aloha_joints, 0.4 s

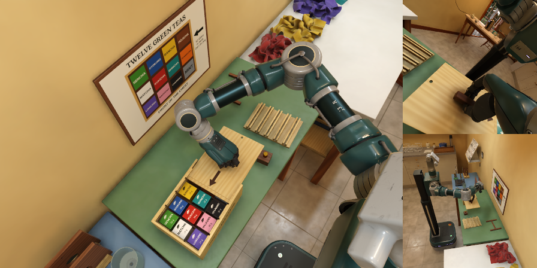R joints 98 37 -107 93 125 -102 -126, 435 -138 98, -2 -4 -100, -100 -2 2, 13, tips 15 32 124, 23 59 126, 6 60 125, -10 43 56, -22 41 51. Torso joints 625. Base. Camera 220 189 887, 36 -39 -85, -82 -57 -9
[1.714, 0.644, -1.875, 1.620, 2.185, -1.782, -2.201, 0.13, 0.015, 0.032, 0.124, 0.023, 0.059, 0.126, 0.006, 0.060, 0.125, -0.010, 0.043, 0.056, -0.022, 0.041, 0.051, 0.625, 0.000, 0.000, 0.000]

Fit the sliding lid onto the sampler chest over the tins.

[1.697, 0.539, -1.851, 1.591, 2.216, -1.747, -2.131, 0.00, 0.018, 0.053, 0.116, 0.022, 0.048, 0.121, 0.005, 0.050, 0.120, -0.010, 0.043, 0.056, -0.022, 0.041, 0.051, 0.626, 0.000, 0.000, 0.000]
